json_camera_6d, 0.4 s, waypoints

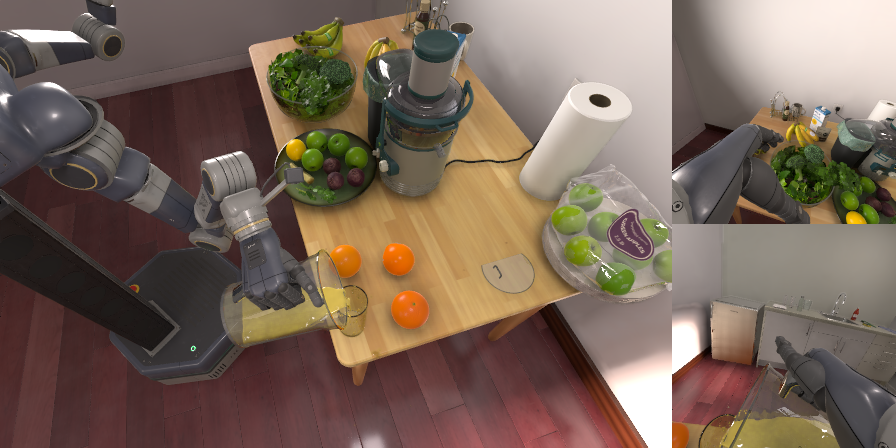R -50 127 603, 50 65 57, 2 65 -76, 0, tips 65 96 79, 22 44 62, 5 46 59, -12 43 56, -29 46 55. L -305 -624 908, 55 76 36, -68 65 -34, 96, tips 15 12 123, 21 -106 124, 4 -106 125, -13 -107 122, -28 -104 102. Camera 824, -4 -53 -85
{"right": {"position": [-0.050, 0.127, 0.603], "rotation": [0.864, -0.393, -0.313, 0.019, 0.648, -0.762], "gripper": 0.000, "thumb": [0.065, 0.096, 0.079], "index": [0.022, 0.044, 0.062], "middle": [0.005, 0.046, 0.059], "ring": [-0.012, 0.043, 0.056], "little": [-0.029, 0.046, 0.055]}, "left": {"position": [-0.305, -0.624, 0.908], "rotation": [0.488, 0.060, -0.871, -0.679, 0.653, -0.335], "gripper": 0.096, "thumb": [0.015, 0.012, 0.123], "index": [0.021, -0.106, 0.124], "middle": [0.004, -0.106, 0.125], "ring": [-0.013, -0.107, 0.122], "little": [-0.028, -0.104, 0.102]}}

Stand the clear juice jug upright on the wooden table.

{"right": {"position": [-0.050, 0.125, 0.601], "rotation": [0.877, -0.383, -0.291, 0.027, 0.644, -0.765], "gripper": 0.000, "thumb": [0.064, 0.096, 0.080], "index": [0.023, 0.045, 0.060], "middle": [0.005, 0.048, 0.057], "ring": [-0.012, 0.046, 0.054], "little": [-0.030, 0.047, 0.054]}, "left": {"position": [-0.305, -0.624, 0.908], "rotation": [0.488, 0.060, -0.871, -0.680, 0.652, -0.335], "gripper": 0.096, "thumb": [0.015, 0.012, 0.123], "index": [0.021, -0.106, 0.124], "middle": [0.004, -0.106, 0.125], "ring": [-0.013, -0.107, 0.122], "little": [-0.028, -0.104, 0.102]}}
